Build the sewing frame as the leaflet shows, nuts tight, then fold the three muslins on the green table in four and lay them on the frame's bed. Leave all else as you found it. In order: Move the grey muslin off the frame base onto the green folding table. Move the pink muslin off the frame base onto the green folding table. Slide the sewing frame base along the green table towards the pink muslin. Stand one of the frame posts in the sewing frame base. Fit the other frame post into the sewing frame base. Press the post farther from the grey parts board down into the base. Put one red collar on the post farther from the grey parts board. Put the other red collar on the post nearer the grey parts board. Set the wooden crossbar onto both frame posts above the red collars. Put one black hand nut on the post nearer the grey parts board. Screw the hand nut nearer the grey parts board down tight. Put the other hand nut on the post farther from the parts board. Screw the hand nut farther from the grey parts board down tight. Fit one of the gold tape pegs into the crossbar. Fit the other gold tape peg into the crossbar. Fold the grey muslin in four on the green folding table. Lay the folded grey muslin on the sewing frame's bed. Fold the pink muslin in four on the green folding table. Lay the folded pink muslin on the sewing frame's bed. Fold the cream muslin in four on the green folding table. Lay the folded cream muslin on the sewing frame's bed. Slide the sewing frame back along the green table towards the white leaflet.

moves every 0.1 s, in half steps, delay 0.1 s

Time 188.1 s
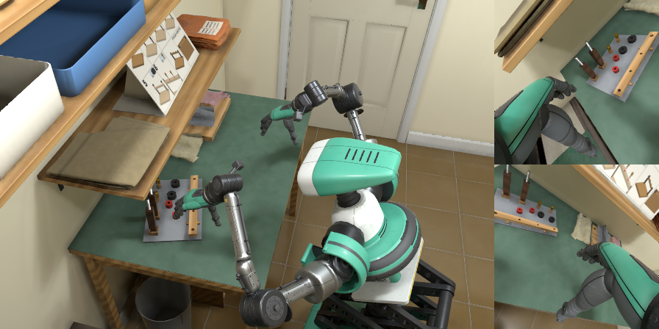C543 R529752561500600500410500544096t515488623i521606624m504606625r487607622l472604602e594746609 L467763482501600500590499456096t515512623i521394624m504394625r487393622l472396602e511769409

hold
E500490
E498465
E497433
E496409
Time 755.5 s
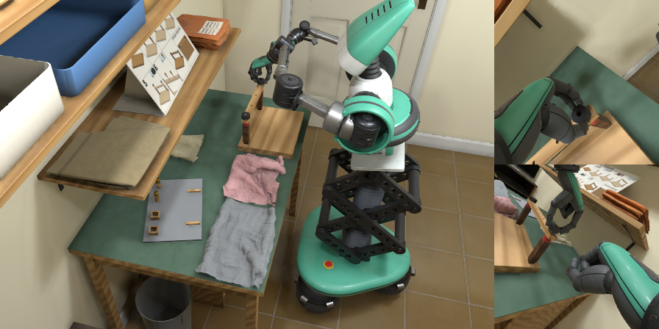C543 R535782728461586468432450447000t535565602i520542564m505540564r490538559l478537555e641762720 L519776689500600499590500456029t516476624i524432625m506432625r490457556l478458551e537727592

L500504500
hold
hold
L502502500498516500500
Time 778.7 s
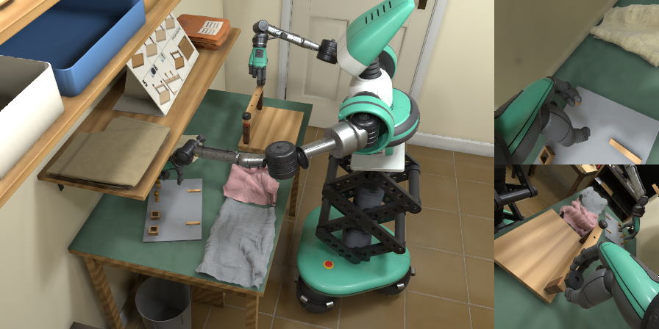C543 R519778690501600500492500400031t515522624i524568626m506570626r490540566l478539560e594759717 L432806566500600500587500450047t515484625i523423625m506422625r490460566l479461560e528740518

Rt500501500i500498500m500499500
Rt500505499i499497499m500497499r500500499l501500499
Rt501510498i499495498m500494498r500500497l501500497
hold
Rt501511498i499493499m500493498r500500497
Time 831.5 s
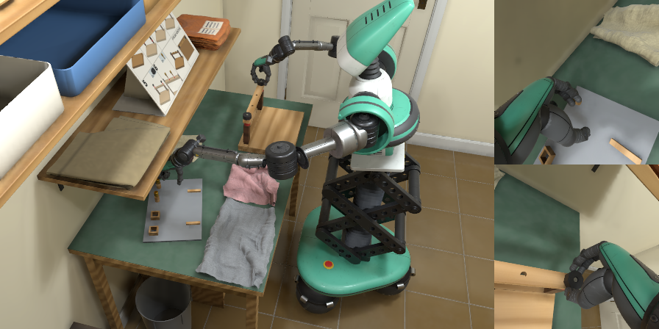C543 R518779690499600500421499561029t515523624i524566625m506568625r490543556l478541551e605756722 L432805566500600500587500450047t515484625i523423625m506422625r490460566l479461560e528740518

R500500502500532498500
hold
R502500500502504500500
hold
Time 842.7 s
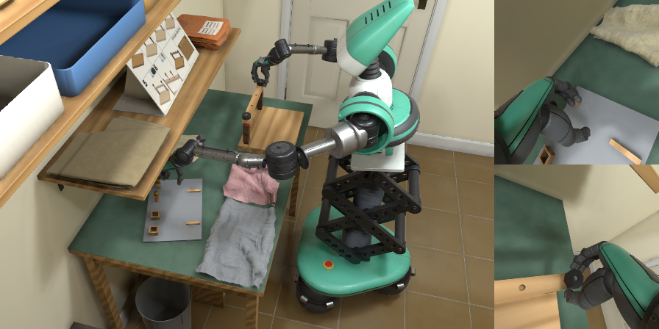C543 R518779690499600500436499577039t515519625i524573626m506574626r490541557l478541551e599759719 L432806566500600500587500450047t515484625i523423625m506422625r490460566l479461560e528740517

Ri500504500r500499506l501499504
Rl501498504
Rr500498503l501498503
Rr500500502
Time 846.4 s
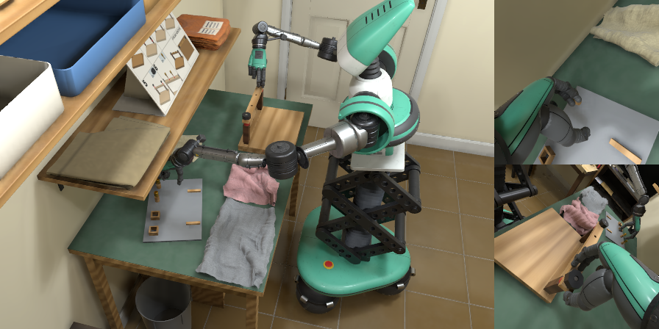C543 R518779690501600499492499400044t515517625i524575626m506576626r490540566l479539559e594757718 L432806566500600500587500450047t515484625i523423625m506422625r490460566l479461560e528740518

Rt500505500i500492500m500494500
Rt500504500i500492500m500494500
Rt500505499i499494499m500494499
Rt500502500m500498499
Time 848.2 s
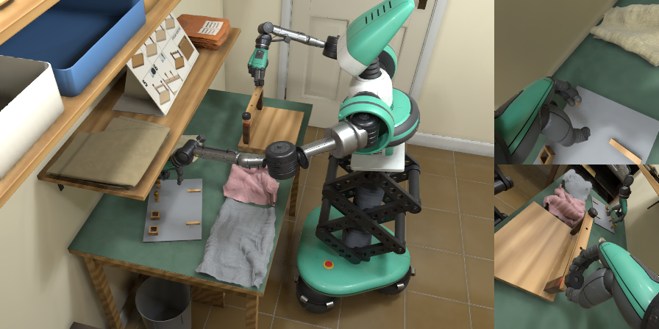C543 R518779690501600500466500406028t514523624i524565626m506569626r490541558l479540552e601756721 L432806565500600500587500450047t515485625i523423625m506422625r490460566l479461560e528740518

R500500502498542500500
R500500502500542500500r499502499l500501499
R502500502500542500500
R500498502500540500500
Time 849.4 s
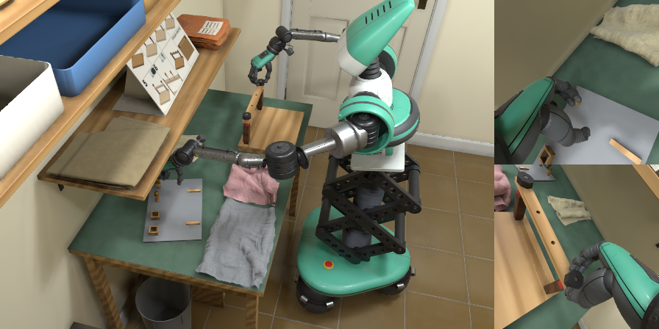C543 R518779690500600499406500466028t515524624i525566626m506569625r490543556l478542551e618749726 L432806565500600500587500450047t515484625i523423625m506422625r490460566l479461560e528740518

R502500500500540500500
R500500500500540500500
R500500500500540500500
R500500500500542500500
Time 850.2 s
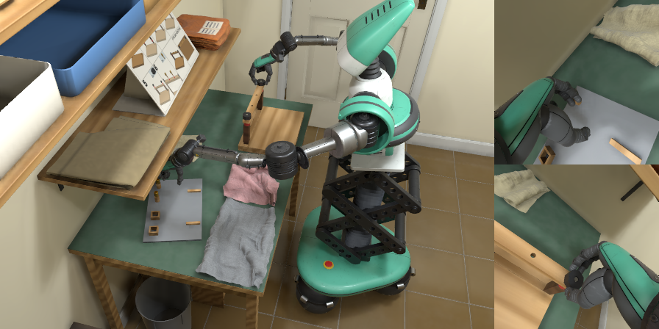C543 R518779690499600500403499525028t515523624i525566626m506568625r490543556l478542551e614752725 L432806566500600500587500450047t515484625i523423625m506422625r490460566l479461560e528740518

R500500500500540500500
R502500500500542500500
R502500500500542500500
R500500500500540498500
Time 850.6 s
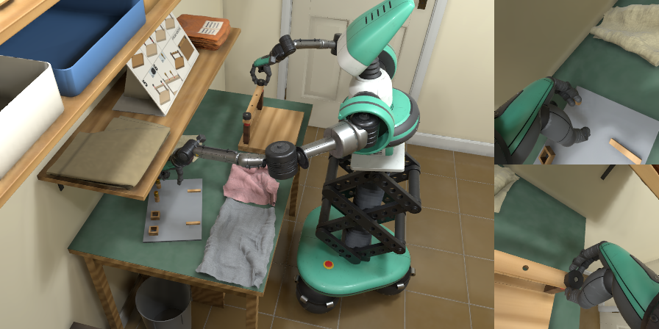C543 R518779690499600500414499552028t515523624i525566626m506568625r490543556l478542551e608754723 L432806566500600500587500450047t515484625i523423625m506422625r490460566l479461560e528740518

R500500500500540498500
R500500500500538500500
R500500500502524500500
hold
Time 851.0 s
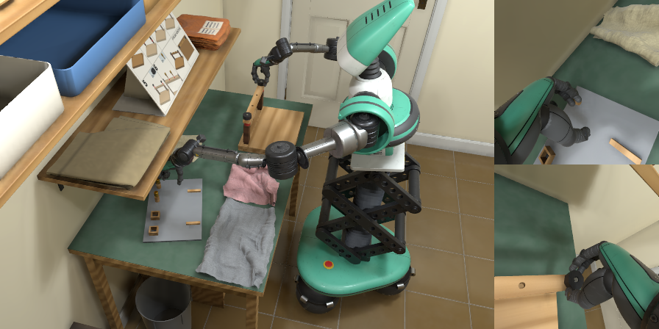C543 R518779690499600500433500574029t514523624i525565626m506569625r490543556l478542551e600758720 L432806566500600500587500450047t515484625i523423625m506422625r490460566l479461560e528740518

R500500500500502500500
hold
hold
hold
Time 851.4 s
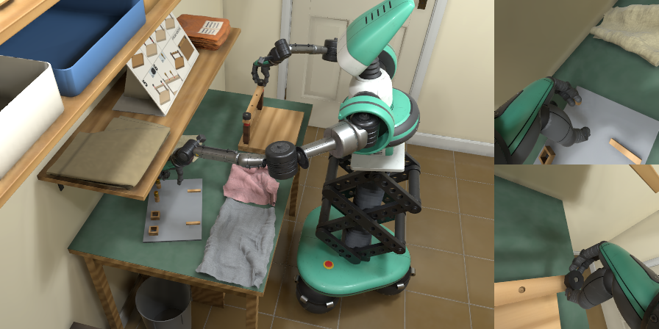C543 R518779690499600500436499577028t514523624i525565626m506568625r490543556l478542551e599758720 L432806566500600500587500450047t515484625i523423625m506422625r490460566l479461560e528740518

Rt502508499i499495499m500496499
R502500500t501503500i500498500m500499500
Rt500499500i500501500m500501500
Rt500499500i500501500
Rt500498500i500502500m500502500
Rt500498500i500503500m500503500
Rt500495500i500507500m500507500r500499501l500499501
Rt501493500i499511500m500510500r500499502
Rt501495500m500507500r500498506l501498505
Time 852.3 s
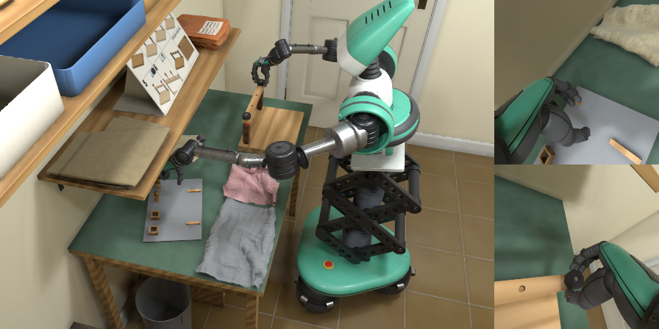C543 R518779690499600500436499577036t514519624i525570626m506572625r490543556l478542551e599758720 L432806566500600500587500450047t515484625i523423625m506422625r490460566l479461560e528740518

Rm500503500r500499504l501499503
Rl501499506
Rr500498503
Rr500498504l500499504
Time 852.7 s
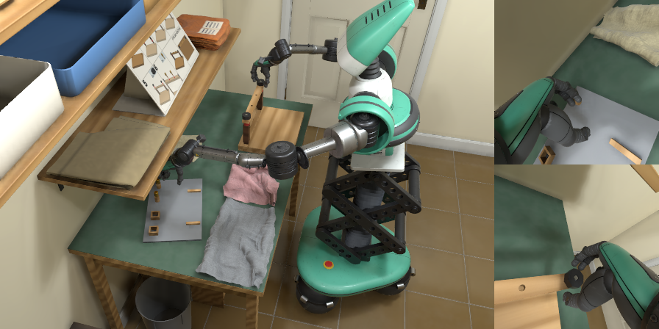C543 R518779690499600500436499577049t515515624i524578626m506579625r490541561l478540555e599758720 L432806566500600500587500450047t515484625i523423625m506422625r490460566l479461560e528740518

Rl500500502
Rr500500502
Rr500501501l501500501
Rr500501501
R500498500500496500500r500501501
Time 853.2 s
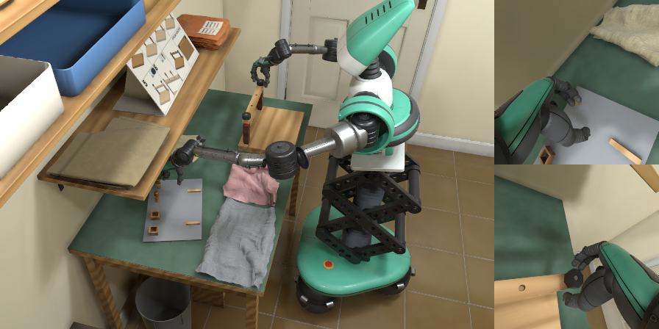C543 R518779690499600500436499577049t515514624i524579626m506579625r490539565l479539560e599758720 L432806566500600500587500450047t515484625i523423625m506422625r490460566l479461560e528740518

R500498500500482500500
R502498500500468500500
R502498500500454500500
R502498500500446500500
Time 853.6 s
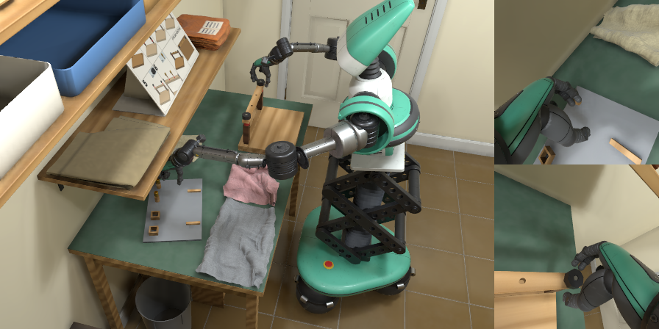C543 R518779690499600500425499566049t515514624i524579626m506579625r490540566l479539560e602757721 L432806566500600500587500450047t515484625i523423625m506422625r490460566l479461560e528740518

R500498500500438500500
R502500500500432500500
R502498502500428502500e553464516
R502498502498424502500
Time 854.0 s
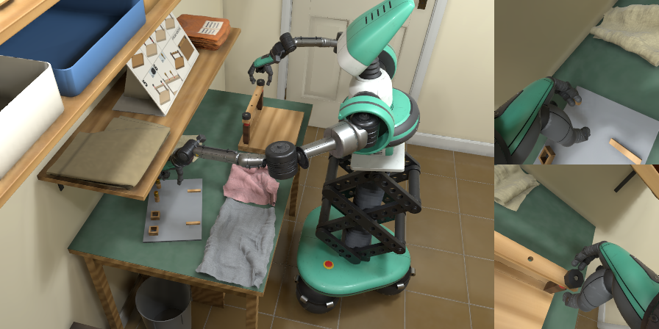C543 R518779690500600500403500526049t515514624i524579626m506579625r490540566l479539560e612753725 L432806566500600500587500450047t515484625i523423625m506422625r490460566l479461560e528740518

R500498502498422502500
R500500502500420502500
R498500502500418500500
R498498502500418500500
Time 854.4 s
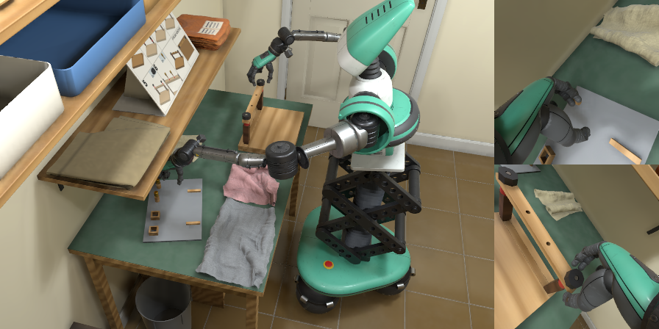C543 R518779690500600500405500470049t515514624i524579626m506579625r490540566l479539560e618748726 L432806566500600500587500450047t515484625i523423625m506422625r490460566l479461560e528740518

R500498500500420502500
R502500500500422502500
R500500500500426500500
R500500500500428500500
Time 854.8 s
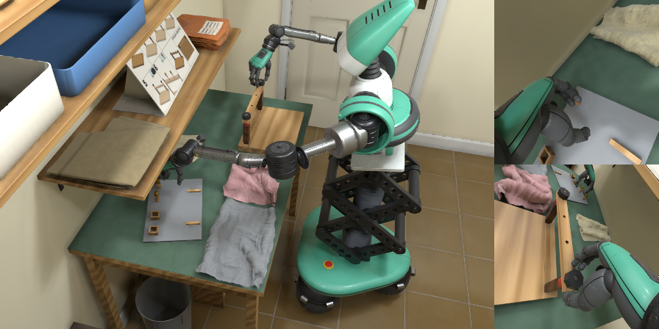C543 R518779690500600499435499424049t515514624i524579626m506579625r490540566l479539560e612753725 L432806566500600500587500450047t515484625i523423625m506422625r490460566l479461560e528740518

R500500500500434500500
R500500500502440500500
R500500500502448500500
R502500500502458500500
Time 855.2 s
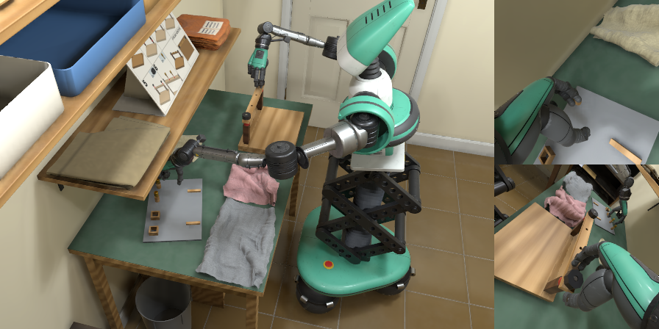C543 R518779690500600499476499403049t515514624i524579626m506579625r490540566l479539560e600756721 L432806566500600500587500450047t515484625i523423625m506422625r490460566l479461560e528740518

R502498500500474500500
hold
hold
R500500500
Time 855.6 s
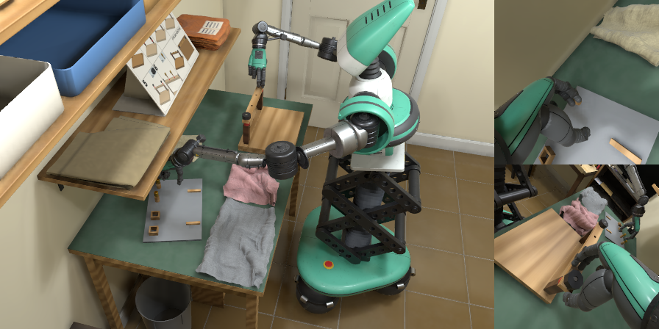C543 R518779690501600499491499400049t515514624i524579626m506579625r490540566l479539560e594756718 L432806566500600500587500450047t515484625i523423625m506422625r490460566l479461560e528740518

Rt500503500i500496500m500497500
R500500500t500505500i500494500m500495500
Rt500505500i500494500m500495500
Rt500505500i500493500m500495500
Rt500504500i500493500m500495500
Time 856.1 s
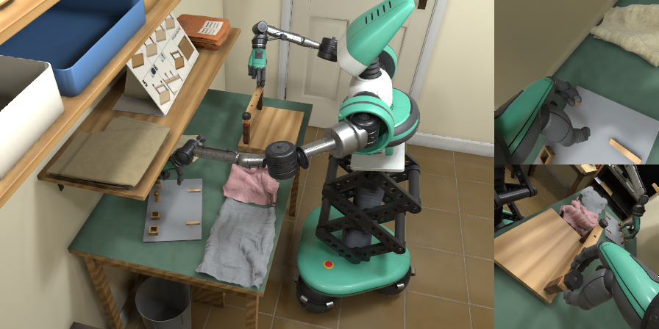C543 R518779690501600499491499400039t515519624i524573626m506574625r490540566l479539560e594757718 L432806566500600500587500450047t515484625i523423625m506422625r490460566l479461560e528740518

Rt500504500i500493500m500495500
Rt500504500i500492499m500495500
Rt500501500i500498499m500495500
Rt500502499i499496499m500499499
Rt501507499i499495499m500498499r500500499l500500499
Rt501512498i499492499m500496498r500500497l500500497
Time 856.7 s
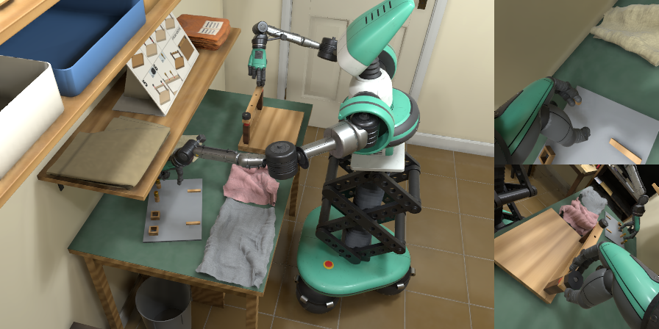C543 R518779690501600499491499400031t515521624i524566626m506569626r490540566l479539560e594757718 L432806565500600500587500450047t515484625i523423625m506422625r490460566l479461560e528740518

Rt501510498i499493498l501500497
Rr500500497
Rr500500497l501501497
Rt501510498
Rm500495498r500500497
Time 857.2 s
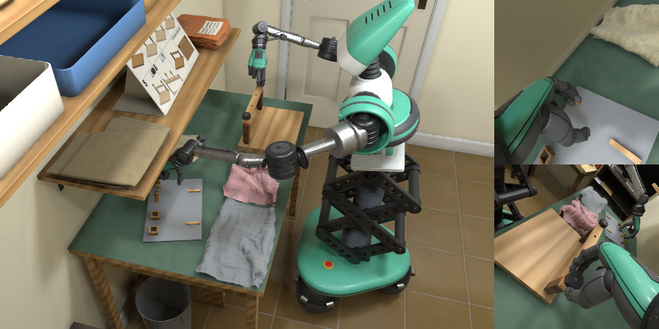C543 R518779690501600499491499400029t515523624i524566626m506568625r490540562l479539556e594757718 L432806566500600500587500450047t515484625i523423625m506422625r490460566l479461560e528740518

Rr500501497l500500498
R500498500500502500500t501511498i499493498l500500498
R500498500500516500500r500501497l500500498
R500500500500532500500l500501498e533492515
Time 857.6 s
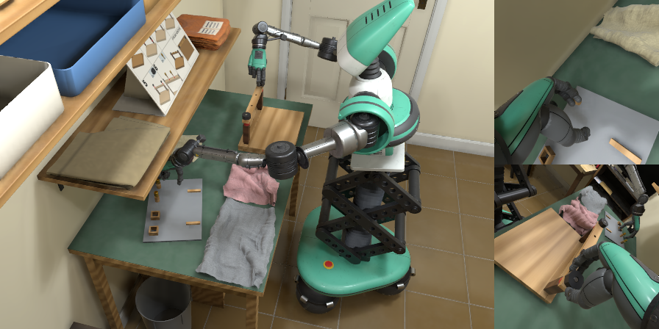C543 R518779690501600499490499401029t515523624i524565626m506568625r490541558l479540553e594757718 L432806566500600500587500450047t515485625i523423625m506422625r490460566l479461560e528740518

R502500502500540500500t501512498r500501498
R502500502500542500500i498493498m499494498
R502500500500542500500t503512497i498492498r499502499l500501499
R500500500500542500500
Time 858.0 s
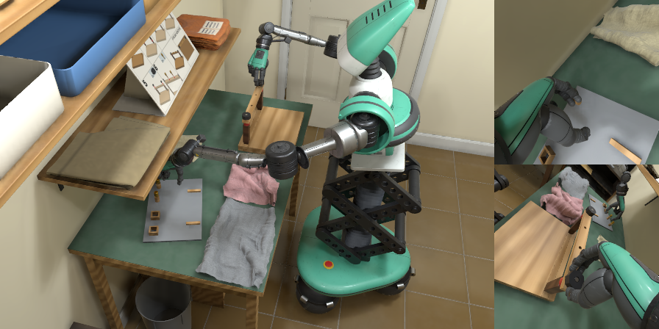C543 R518779690501600499463500407028t514524624i524565625m506569625r490542556l478541552e601755721 L432806565500600500587500450047t515484625i523423625m506422625r490460566l479461560e528740518

R500500502500540500500m500493498
R500500502500540500500
R500500502500542500500
R500500502500542500500
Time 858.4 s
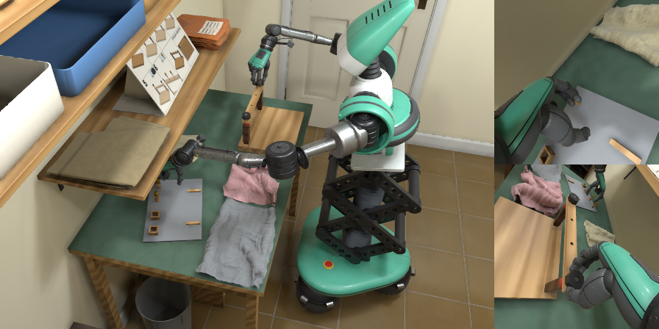C543 R518779690501600499438500422028t515524624i524565626m506569625r490543556l478542551e608754724 L432806565500600500587500450047t515484625i523423625m506422625r490460566l479461560e528740518

R502500502500542500500
R502500502500542500500
R500498502500540500500
R500500502500540500500
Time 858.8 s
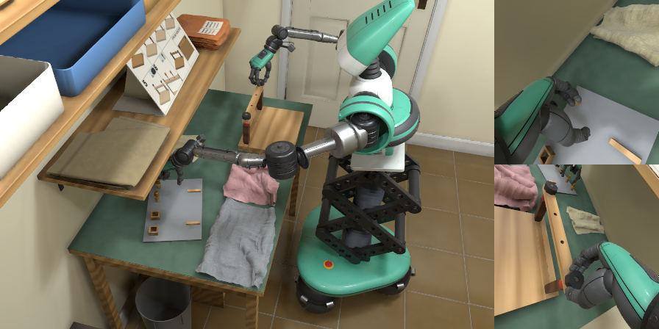C543 R518779690500600499417500444028t515524624i524566626m506569625r490543556l478542551e615751725 L432806565500600500587500450047t515484625i523423625m506422625r490460566l479461560e528740518

R500500502500542500500
R502500502500542500500
R500500502500542500500
R501500504500542500500
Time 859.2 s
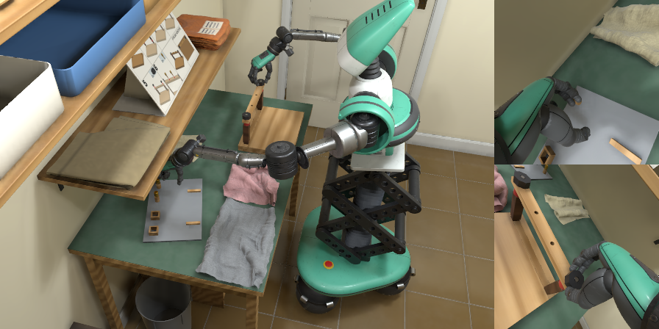C543 R518779689500600499405499470028t515524624i524566626m506568625r490543556l478542551e618749726 L432806565500600500587500450047t515484625i523423625m506422625r490460566l479461560e528740518

R501500504500542500500
R502500502500540500500
R502500502500540500500
R500500502500542498500
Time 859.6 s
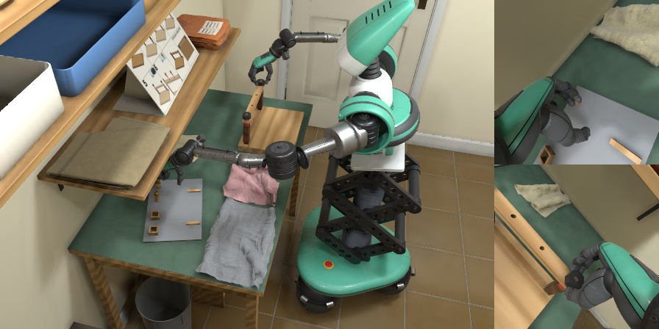C543 R518779690499600499400499499028t515524624i524566626m506568625r490543556l478542551e618749726 L432806565500600500587500450047t515484625i523423625m506422625r490460566l479461560e528740518

R500500502500542498500
R500500500500542500500
R500500500502540500500
R500500500502540498500
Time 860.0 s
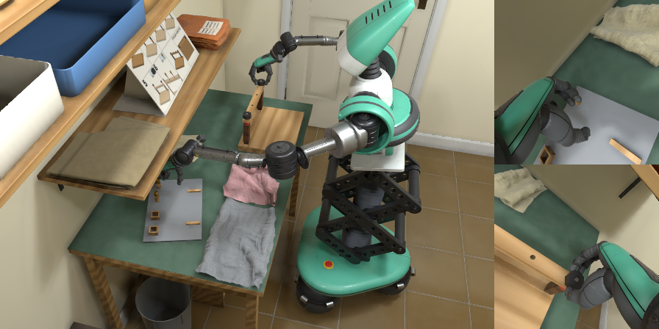C543 R518779690499600499404499528028t515523624i524565626m506568625r490543556l478542551e615751725 L432806565500600500587500450047t515484625i523423625m506422625r490460566l479461560e528740518

R500500500500542498500e464512491
R500500500500542500500
R502500502500542500500
R502500502500540500500
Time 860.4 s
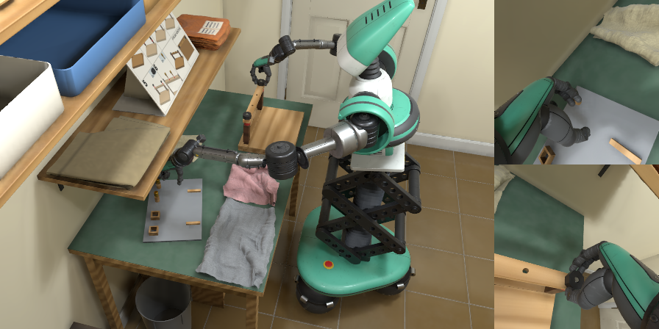C543 R518779690499600500416499555028t515523624i524565626m506568625r490543556l478542551e608754723 L432806565500600500587500450047t515484625i523423625m506422625r490460566l479461560e528740518

R500500502500540498500
R500500500500538498500
R500500500500526500500
hold
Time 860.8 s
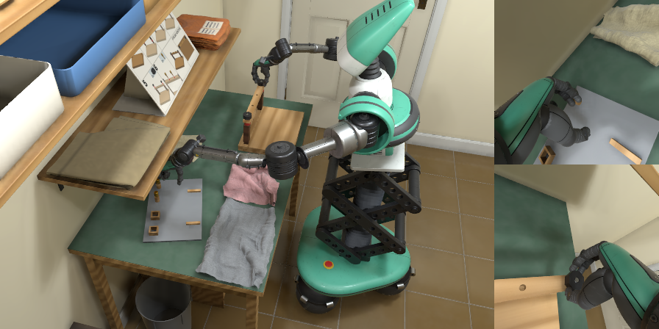C543 R518779690499600500434500575028t515523624i524565625m506568625r490543556l478542551e600757720 L432806565500600500587500450047t515484625i523423625m506422625r490460566l479461560e528740517

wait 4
Rt501509499i499496499m500497499
Rt500502500i500499500m500499500
Rt500499500i500501500m500501500
Rt500499500i500502500m500502500
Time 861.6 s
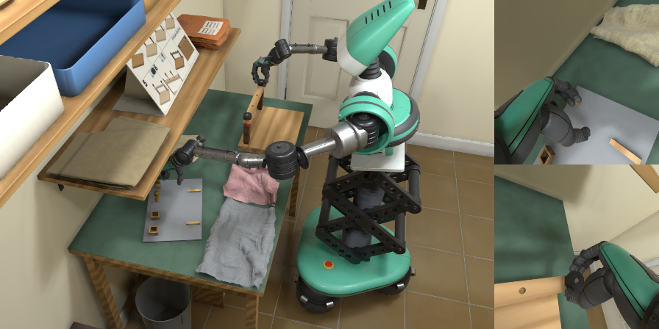C543 R518779690499600500436499577030t515521624i524565626m506568625r490543556l478542551e599758720 L432806565500600500587500450047t515484625i523423625m506422625r490460566l479461560e528740518

Rt500499500i500502500m500502500
Rt500498500i500503500m500503500
Rt500493500i500509500m500507500r500499502l500499501
Rt500491500i500512500m500509500r501497503l500500503
Rt500494500r500498506l500499503
Rt500499500r500499504l501498506
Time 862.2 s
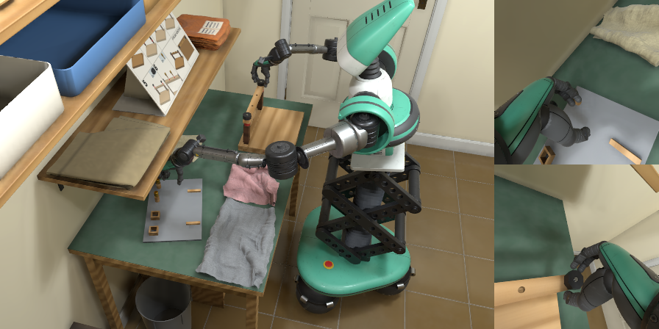C543 R518779690499600500436499577045t515515624i524574626m506576625r490542557l478541552e599758720 L432806566500600500587500450047t515484625i523423625m506422625r490460566l479461560e528740518

hold
Rr500501504l500500503
Rl500500502
Rr500500502
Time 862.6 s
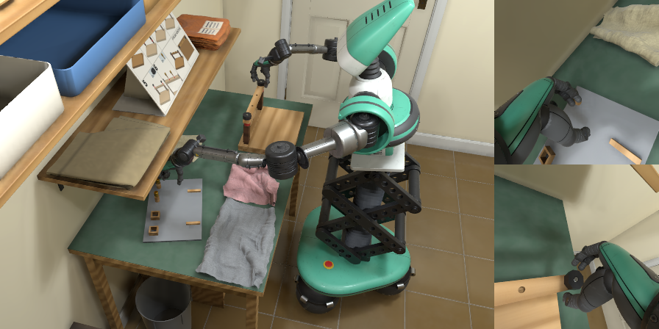C543 R518779690499600500436499577050t515514624i524579626m506579625r490541562l478540558e599758720 L432806566500600500587500450047t515484625i523423625m506422625r490460566l479461560e528740518

Rr500500502
hold
Rr500499501l501499501
R500500500500496500500
R500498500500480500500
R502498500500464500500
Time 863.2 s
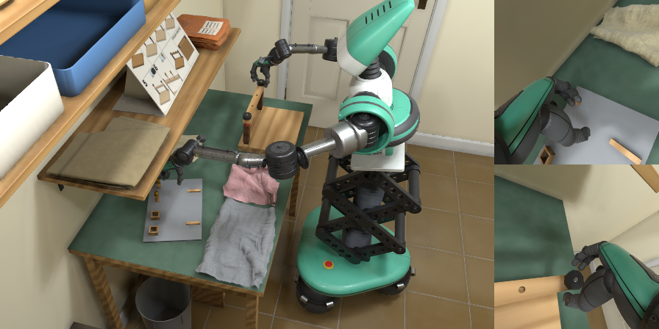C543 R518779690499600500435499576050t515514624i524579626m506579625r490540566l479539560e599758720 L432806566500600500587500450047t515485625i523423625m506422625r490460566l479461560e528740517

R502498502500452500500
R502498502500446500500
R502498500500438500500
R502498500500434502500
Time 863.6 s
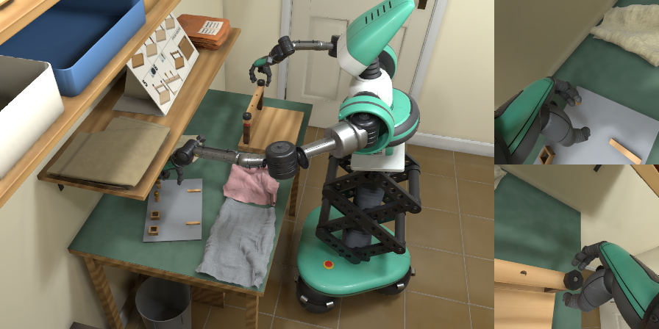C543 R518779690500600500415500552050t515514624i524579626m506579625r490540566l479539560e607755723 L432806566500600500587500450047t515484625i523423625m506422625r490460566l479461560e528740518

R500498500500428502500
R500498502500426502500
R500498502500424502500e530476507
R500500502500424500500
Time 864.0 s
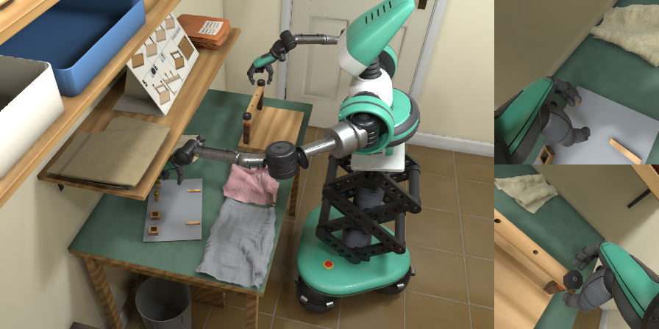C543 R518779690500600500400500505050t515514624i524579626m506579625r490540566l479539560e617750726 L432806566500600500587500450047t515484625i523423625m506422625r490460566l479461560e528740517

R500498502498424500500
R500500502498426500500
R500500502500428502500
R500500500500430502500
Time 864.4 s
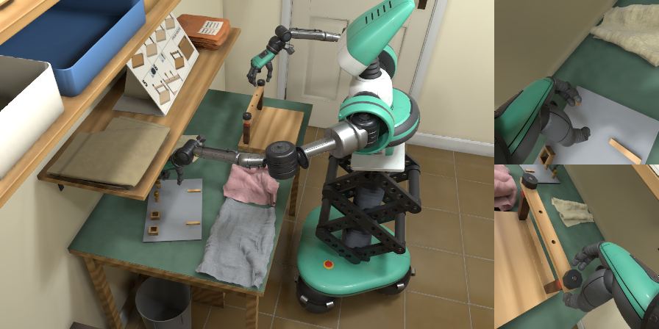C543 R518779690500600499412500453050t515514624i524579626m506579625r490540566l479539560e617749726 L432806566500600500587500450047t515485625i523423625m506422625r490460566l479461560e528740518

R500500500500436500500
R500498500500442500500
R500500500502450500500
R502500500502462502500
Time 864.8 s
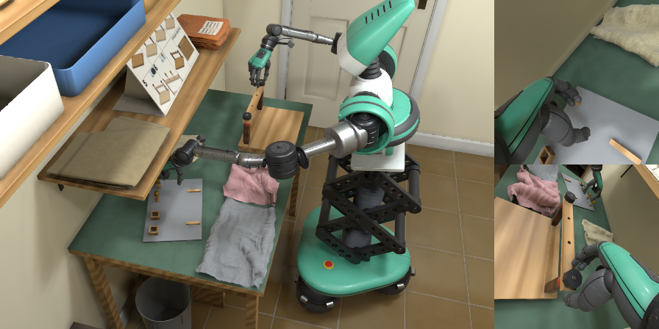C543 R518779690500600499442499418050t515514624i524579626m506579625r490540566l479539560e608754724 L432806566500600500587500450047t515484625i523423625m506422625r490460566l479461560e528740518

R502500500502480500500
R502498500500492500500
hold
R500500500
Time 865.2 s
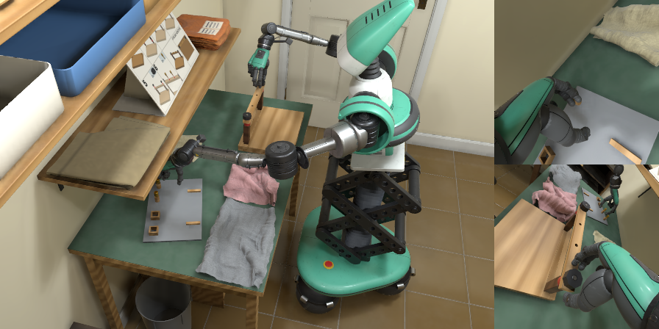C543 R518779690500600499458499409050t515514624i524579626m506579625r490540566l479539560e604755722 L432806566500600500587500450047t515484625i523423625m506422625r490460566l479461560e528740518

Rt500504500i500496500m500496500
Rt500505500i500494500m500495500
Rt500505500
Rt500504500i500494500m500495500
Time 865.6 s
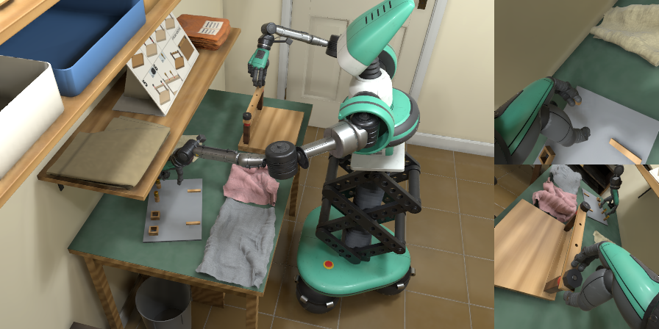C543 R518779690500600499458499409042t515518624i524575626m506575625r490540566l479539560e604755722 L432806566500600500587500450047t515484625i523423625m506422625r490460566l479461560e528740518

Rt500504500i500494500m500495500
Rt500504500i500494500m500495500
Rt500504500i500493500m500495500
Rt500504500i499498499m500495500
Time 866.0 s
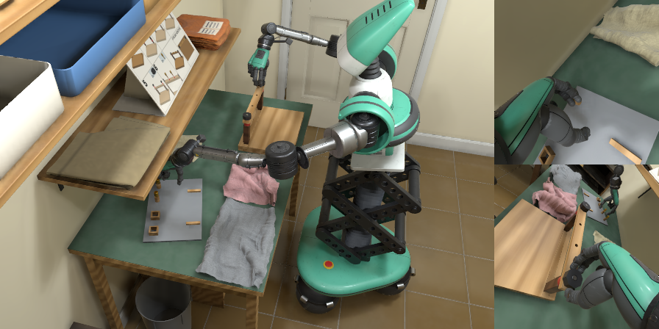C543 R518779690500600499458499409032t515522624i524569626m506570625r490540566l479539560e604755722 L432806566500600500587500450047t515484625i523423625m506422625r490460566l479461560e528740518

Rt500501500i499497499m500499500
Rt501510498i499493498m500497498r500501499l500501499
Rt502519495i499489497m500493497r500500497l501500497
Rt502520495i499488497m500491497
Rt501520495i498487497m500491497r500500497l501500497
Rm500490497r500500497l501500497
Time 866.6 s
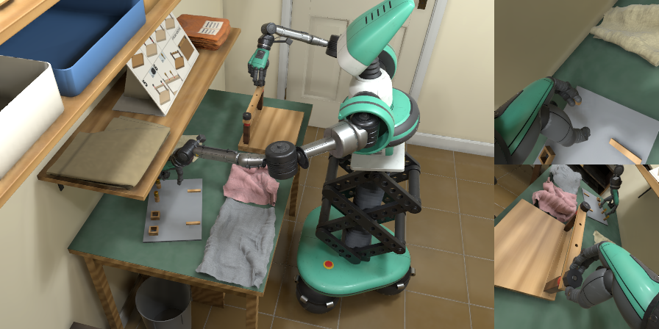C543 R518779690500600499458499409028t515524624i524568625m506568625r490540564l479539557e604755722 L432806566500600500587500450047t515484625i523423625m506422625r490460566l479461560e528740518

hold
Rt502521494r500500497l500500498
Rl500500498
R500500502500504500500t502522493i498487496r500501497
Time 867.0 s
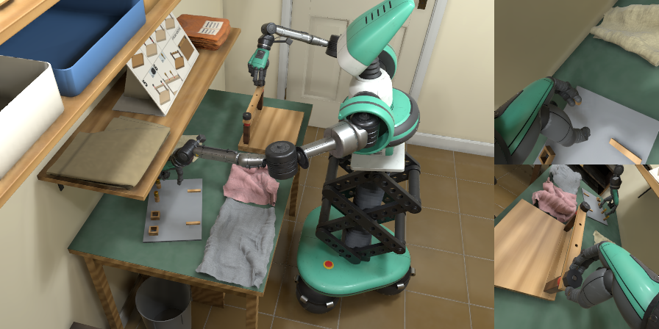C543 R518779690500600499458499409028t515524624i524567626m506568625r490540560l479539554e604755722 L432806566500600500587500450047t515484625i523423625m506422625r490460566l479461560e528740518

R500500500500516500500m499490496l500501498
R502500500500526500500
R502500500500532500500
R500498502500532500500t504522494r499501499l500501499
